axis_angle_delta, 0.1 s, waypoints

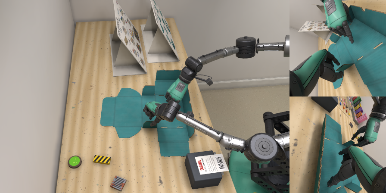R 647 52 42, 24 -13 -96, 27 96 -6, 69, tips 15 -12 123, 15 101 125, 6 43 74, -10 40 66, -21 39 59. L 727 197 69, 33 9 -94, -33 94 -2, 12, tips 15 -27 124, 16 -64 126, 6 -44 74, -10 -40 66, -22 -39 60. Base. Camera 607 916 1001, 14 -67 -73, -97 -23 2

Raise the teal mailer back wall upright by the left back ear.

right position: 0.2 0.1 -2.9; rotation: 0.21 -0.63 0.75 0.4; gripper: 7.0; thumb: 0.0 0.0 0.0; index: 0.0 0.4 -0.2; middle: 0.0 0.0 -0.1; ring: 0.0 0.0 -0.1; little: 0.0 0.0 -0.1
left position: 0.2 0.2 -1.4; rotation: -0.11 0.70 0.71 0.3; gripper: 0.1; thumb: 0.0 -0.6 0.0; index: 0.1 1.1 0.0; middle: 0.0 0.0 -0.1; ring: 0.0 0.1 0.0; little: 0.1 0.0 0.0
base: 0.0 0.0 0.0
